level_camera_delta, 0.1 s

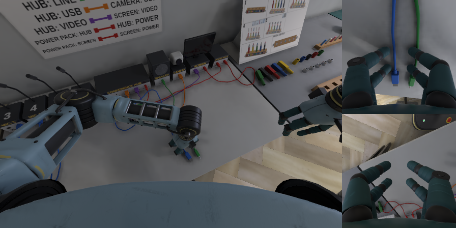R 370 381 171, 0 100 1, -100 0 0, 27, tips 18 -21 131, 19 22 131, -19 22 131, -19 -22 131. L 50 557 170, 0 100 0, 84 0 54, 30, tips 18 23 131, 19 -23 131, -19 -23 131, -19 23 131. Base. Head 0 60. Camera 571, 0 87 50, 100 0 0

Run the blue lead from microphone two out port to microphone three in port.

R500500500t500499500i500500500r500499500 L504500481500500500501t500500500i500500501m500499500r500500501 B500500500 E500499
